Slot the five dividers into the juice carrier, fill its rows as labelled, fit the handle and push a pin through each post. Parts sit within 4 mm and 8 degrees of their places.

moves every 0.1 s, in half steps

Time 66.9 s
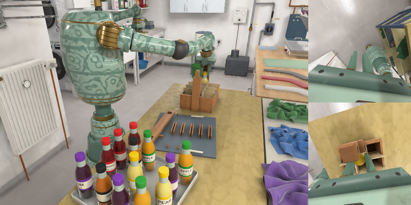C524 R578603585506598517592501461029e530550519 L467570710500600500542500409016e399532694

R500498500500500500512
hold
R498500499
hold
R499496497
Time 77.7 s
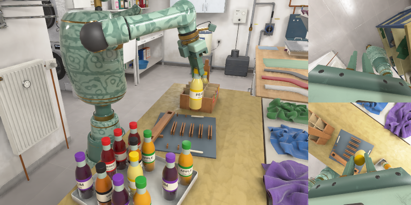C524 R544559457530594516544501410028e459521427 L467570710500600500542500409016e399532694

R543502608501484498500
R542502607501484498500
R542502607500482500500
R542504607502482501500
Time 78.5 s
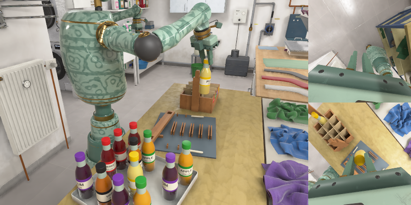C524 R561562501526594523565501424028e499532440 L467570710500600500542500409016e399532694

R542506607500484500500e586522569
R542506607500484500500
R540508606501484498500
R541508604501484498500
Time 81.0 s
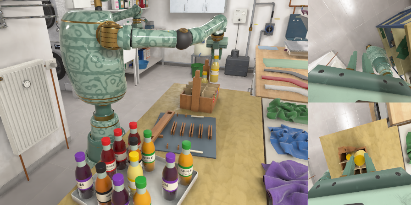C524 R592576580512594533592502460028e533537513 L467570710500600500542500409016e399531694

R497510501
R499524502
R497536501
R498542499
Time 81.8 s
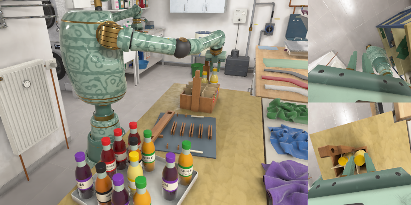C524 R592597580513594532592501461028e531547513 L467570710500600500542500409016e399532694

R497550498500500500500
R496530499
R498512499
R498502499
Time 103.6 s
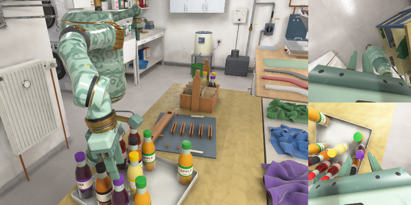C524 R479594363518598500494501400047e441524428 L467569710500600500542500409016e399532694

hold
hold
hold
hold
hold
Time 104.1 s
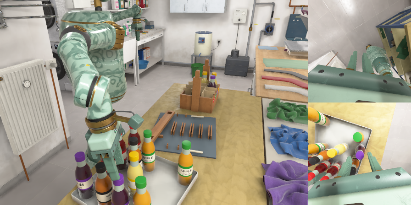C524 R479594363518598500494501400047e441524428 L467570710500600500542500409016e399532694

R501500503
hold
hold
R500502500
R500516500
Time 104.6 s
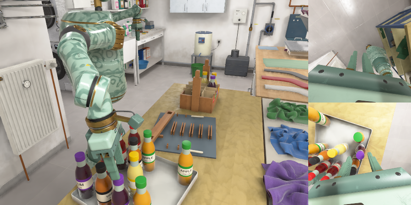C524 R479594364518598500494501400047e441524428 L467570710500600500542500409016e399532694

R499532497
R499542497498500499500
R499544497
R500532500
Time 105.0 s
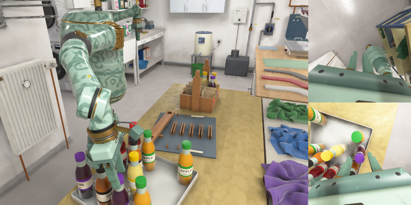C524 R479601363518598499494500400047e441529428 L467570710500600500542500409016e399532694

R500518500
hold
hold
hold
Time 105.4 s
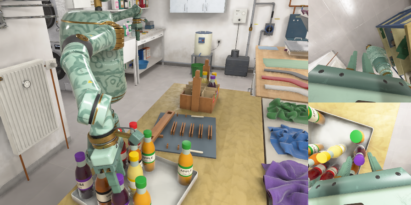C524 R479605363518598499494500400047e442530428 L467570710500600500542500409016e399532694

R500500500500500500460
R500500500500500500460
R500500500500500500460
hold
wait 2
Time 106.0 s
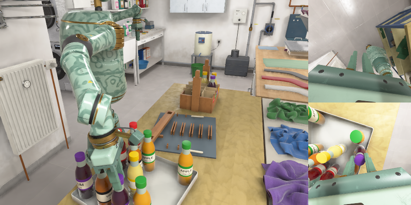C524 R479605363518598499494500400029e442530428 L467570710500600500542500409016e399532694

R500474500
R500446500
R500412500
R499388502
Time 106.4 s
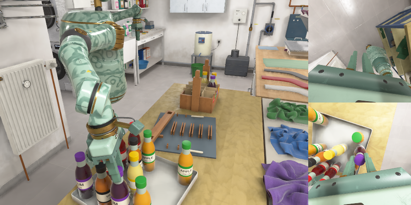C524 R479595363518598499494500400029e441524428 L467569710500600500542500409016e399532694

R499378502
R501380503500498500500
R506386516500490500500e494444516
R513396535499484497500e479442520
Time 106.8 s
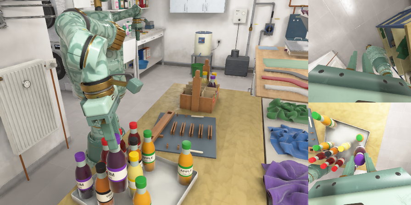C524 R479571364517598500497500400029e441510431 L467569710500600500542500409016e399532694

R522418565499480497500
R529444589501480498500
R537472604500480500500
R539492608503482499500e448482528
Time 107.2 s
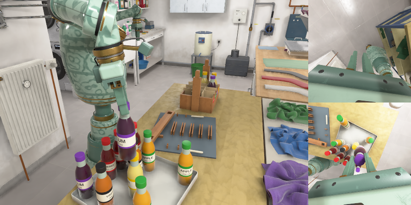C524 R485558381518598502511500401029e432498438 L467570710500600500542500409016e399532694

R537500604503484499500e439544505
R533500592503488499500e443586488
R533498587499488497500e460588485
R538498598502486497500e475568491
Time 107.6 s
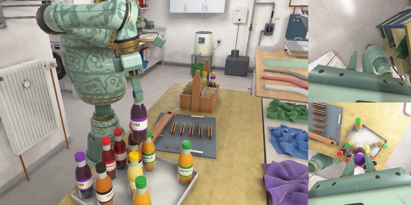C524 R491558398516599503520500402029e422510437 L467569710500600500542500409016e399531694

R541498609502486497500e490544493
R542498614501484498500e499526494
R540498613501484498500
R540498613503484499500
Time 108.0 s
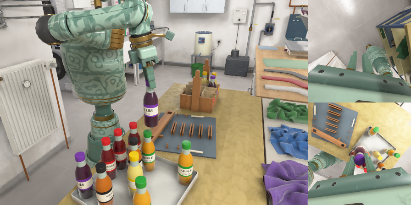C524 R500558423517598505532500405029e421516436 L467570710500600500542500409016e399532694

R543500613503484499500
R543500613501484498500
R542498614501484498500e556514477
R542496614502484501500e567514472
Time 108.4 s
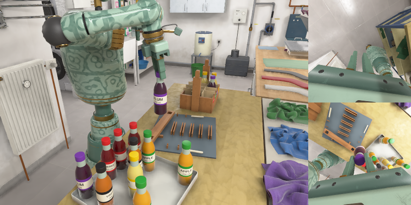C524 R508559446516598507542500409029e428518432 L467570710500600500542500409016e399532694

R542498614503482499500e584514474
R543498613501482498500
R542498614501484498500
R541498616503484499500
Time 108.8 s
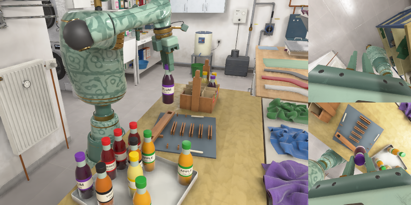C524 R516559469515599509553500415029e447519428 L467570710500600500542500409016e399531694

R541498616503484499500
R542496614501484498500
R542496614501484498500
R541498616503484499500
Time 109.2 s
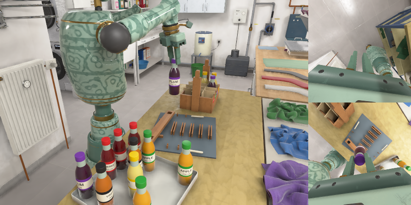C524 R524559492514599510562500421029e476523430 L467570710500600500542500409016e399531694

R539498615503484499500
R540498613503484499500e645552578
R540496613503484499500
R538496612500482500500
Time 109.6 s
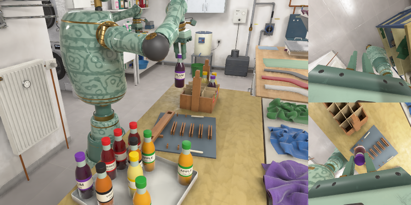C524 R533559515512598513570501429029e506533445 L467570710499600500542500409016e399532694

R536498613500484500500
R537498611501484498500
R538498609503484499500
R544500606503482499500
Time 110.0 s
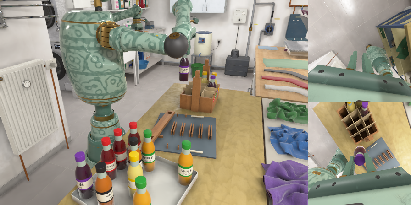C524 R540559539510599514578501438029e523535466 L467570710500600500542500409016e399532694

R553506600500482500500
R564514591501484498500
R574524580501484498500
R583530570501484498500
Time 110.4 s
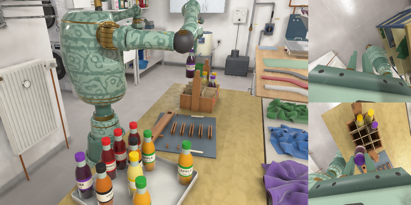C524 R553562558508598515585501448029e531535485 L467570710500600500542500409016e399532694

R589536562500482500500
R589540554501484498500
R573544542501486498500
R542546523501488498500e501526539
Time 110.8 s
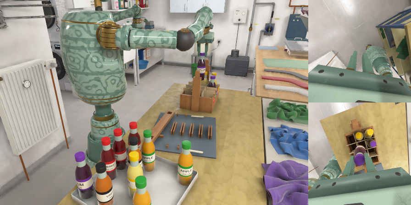C524 R570571571506598516591502458029e533536500 L467570710500600500542500409016e399532694

R517538507e499528516
R504520498e499514502
hold
hold
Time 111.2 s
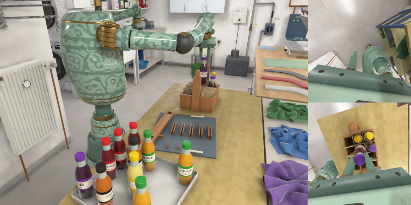C524 R573576572506598517592501460029e533540502 L467570710500600500542500409016e399531694

hold
hold
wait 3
R499508497
R499522497498498499500
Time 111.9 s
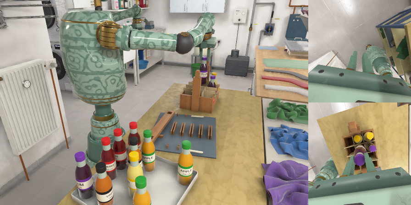C524 R573577572506598517592501460029e533540502 L467570710500600500542500409016e399531694

R498534499
R498542499
R497558498
R498572499
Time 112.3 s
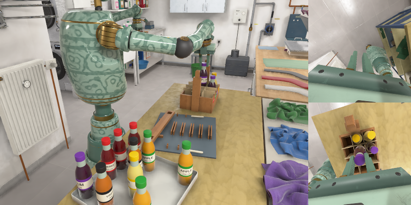C524 R573587571506598516592501461029e532545501 L467570710500600500542500409016e399531694

R498576499
R498568499
R498550499
R498530499
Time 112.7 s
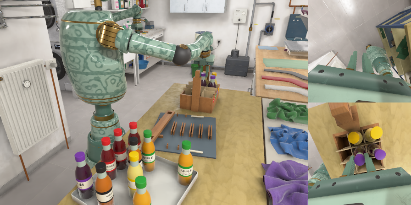C524 R573602572506598516592501461029e530553502 L467570710500600500542500409016e399531694

R498512499
hold
hold
hold
R500498500500500500500
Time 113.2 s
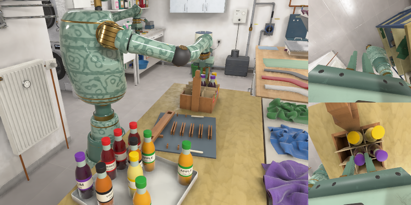C524 R573603572506598516592500461029e530554502 L467570710500600500542500409016e399531694

hold
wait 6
R498496499500500500512
R498500499
hold
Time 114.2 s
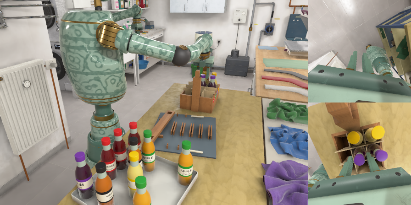C524 R573603572506598516592500461041e530554502 L467570710500600500542500409016e399531694

hold
R500498500
R500484500
R499462497
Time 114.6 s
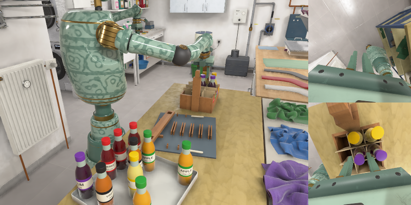C524 R573601572506598516592500461041e530553502 L467570710500600500542500409016e399531694

R506448477499502502500
R514446447496502502500
R521460418496500502500
R527482398496500502500
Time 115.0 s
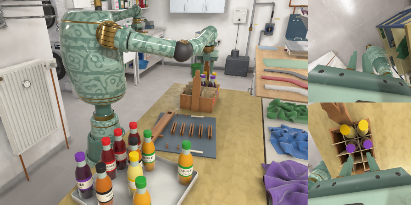C524 R576592560506599514592501460041e531547495 L467570710500600500542500409016e399531694

R520496386495500504500
R507500385493500503506
R487500386493500503500
R468500390
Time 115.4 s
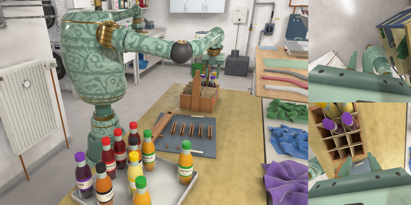C524 R577592536504599510592501460047e528544478 L467570710500600500542500409016e399531694

R457500392496500502500
R451502393493500503500e450496409
R449502396
R447502395495500504500
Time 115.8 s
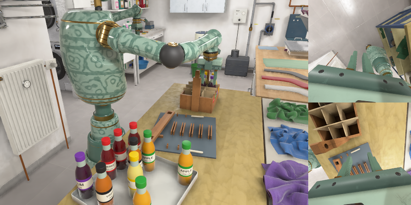C524 R567592514503600507592500460047e518543459 L467570710500600500542500409016e399531694

R447500395495500504500
R447500395495500504500
R447502395493500503500
R450502395493500503500
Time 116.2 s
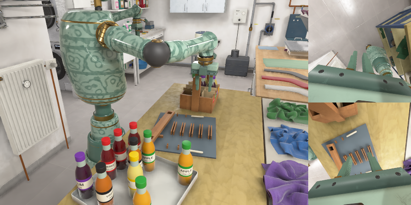C524 R556593492502600503592500460047e503538443 L467570710500600500542500409016e399531694

R450500395
R447500395495500504500
R447500395495500504500
R447500395495500504500
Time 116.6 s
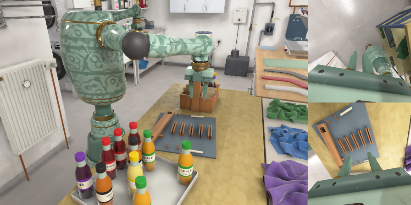C524 R546593471500600501592500460047e487529433 L467570710500600500542500409016e399531694

R448500394494500501500
R448500394494500501500
R447500395495500504500e430466487
R447500395495500504500e436474491
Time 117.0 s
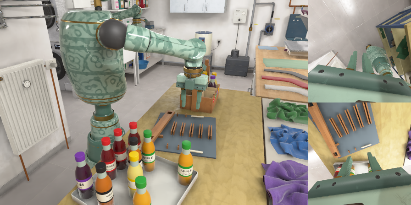C524 R535593449499600497592500460047e471519429 L467570710500600500542500409016e399531694

R449502396493500503500
R449502396493500503500
R447500395
R447498395496500502500
